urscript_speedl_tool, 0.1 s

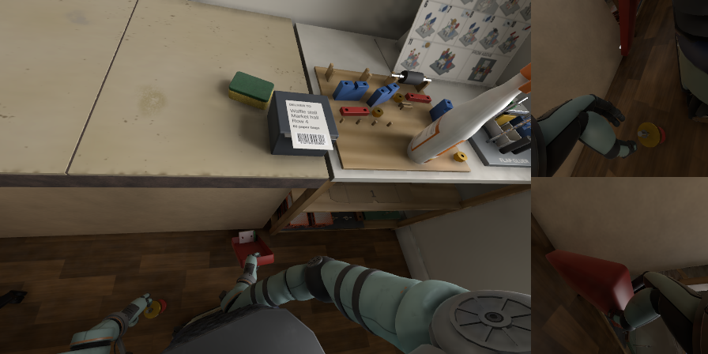R 120 819 58, 49 86 15, 3 -18 98, 0, tips 12 30 103, 17 43 104, 4 42 102. L -253 835 -96, -10 97 -24, -37 -26 -89, 35, tips 12 -15 104, 18 -63 105, 4 -63 105. Base. Head -22 36. Camera 1057, 16 88 46, 98 -18 0

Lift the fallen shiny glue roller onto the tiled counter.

speedl(in_tool([0.000, 0.000, 0.000, 0.00, 0.00, 0.00]), a=5) # right
rq_move(255) # right
set_thumb([0.000, 0.000, 0.000]) # right
set_index([0.000, 0.000, 0.000]) # right
set_middle([0.000, 0.000, 0.000]) # right
speedl(in_tool([0.006, 0.009, 0.015, -0.04, 0.06, -0.08]), a=5) # left
rq_move(143) # left
set_thumb([0.000, 0.000, 0.000]) # left
set_index([0.000, 0.000, 0.000]) # left
set_middle([0.000, 0.000, 0.000]) # left
set_base([0.000, 0.000, 0.00])
set_head([0.00, 0.00])
